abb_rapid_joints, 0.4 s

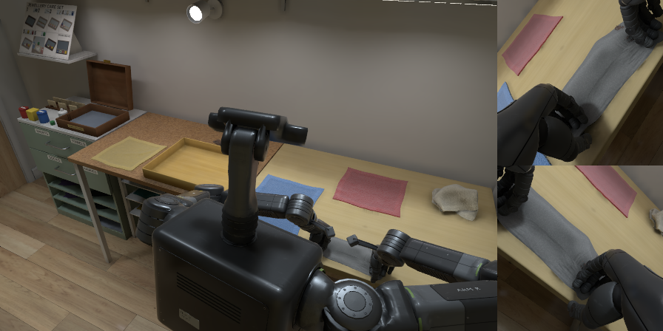R joints 107 58 -122 124 49 -52 71, 445 -208 768, -11 0 -99, 97 21 -10, 18, tips 15 30 124, 21 63 125, 4 63 125, -13 64 122, -27 66 109. L joints 68 20 -76 110 36 -87 64, 448 -25 767, -11 0 -99, -95 31 10, 14, tips 15 -33 124, 21 -62 125, 4 -62 125, -13 -59 122, -28 -61 109. Torso joints 199. Base. Camera -337 -272 1602, 71 46 -54, 54 -84 -1
T_ROB_R: MoveAbsJ [107.2,58.0,-121.7,124.2,48.8,-51.7,71.2], vmax, fine, tool0;
T_ROB_R: g_MoveTo 18.4;
T_ROB_R: Set_thumb [15.0,29.9,124.0];
T_ROB_R: Set_index [21.2,63.5,125.3];
T_ROB_R: Set_middle [4.2,63.1,125.0];
T_ROB_R: Set_ring [-12.9,64.0,122.1];
T_ROB_R: Set_little [-27.4,66.2,109.5];
T_ROB_L: MoveAbsJ [67.6,19.7,-75.6,110.2,36.2,-87.4,64.3], vmax, fine, tool0;
T_ROB_L: g_MoveTo 13.9;
T_ROB_L: Set_thumb [15.0,-32.7,124.0];
T_ROB_L: Set_index [20.9,-61.8,125.2];
T_ROB_L: Set_middle [4.0,-61.6,124.9];
T_ROB_L: Set_ring [-12.7,-59.1,121.6];
T_ROB_L: Set_little [-27.8,-61.2,108.9];
Set_torso [199.1];
Set_base [0.0,0.0,0.0];

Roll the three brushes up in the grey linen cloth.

T_ROB_R: MoveAbsJ [106.6,59.5,-121.7,127.0,46.8,-53.2,72.6], vmax, fine, tool0;
T_ROB_R: g_MoveTo 18.7;
T_ROB_R: Set_thumb [14.8,29.6,124.4];
T_ROB_R: Set_middle [4.1,63.8,125.4];
T_ROB_R: Set_ring [-12.7,63.3,122.0];
T_ROB_R: Set_little [-28.1,66.2,109.5];
T_ROB_L: MoveAbsJ [66.8,19.8,-76.0,112.7,35.3,-88.9,65.9], vmax, fine, tool0;
T_ROB_L: g_MoveTo 18.5;
T_ROB_L: Set_thumb [15.1,-30.3,124.0];
T_ROB_L: Set_index [20.9,-63.5,125.2];
T_ROB_L: Set_middle [4.0,-64.0,124.8];
T_ROB_L: Set_ring [-12.7,-63.5,121.6];
T_ROB_L: Set_little [-27.7,-65.4,108.8];
